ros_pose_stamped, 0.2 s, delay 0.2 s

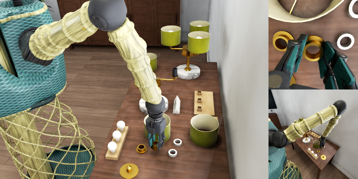R 442 -602 66, 0 1 -100, 52 -86 -1, 35. Base. Camera 0 -1370 937, 35 77 -53, 89 -46 -7
pose: {position: {x: 0.4423, y: -0.6016, z: 0.0658}, orientation: {x: -0.964, y: -0.267, z: 0.001, w: 0.005}}
gripper: {position: 0.0354}
base: {forward: 0.0000, left: 0.0000, turn_left: 0.000}

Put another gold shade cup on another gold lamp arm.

pose: {position: {x: 0.4434, y: -0.6007, z: 0.0703}, orientation: {x: -0.964, y: -0.268, z: 0.001, w: 0.005}}
gripper: {position: 0.0255}
base: {forward: 0.0001, left: 0.0000, turn_left: 0.000}
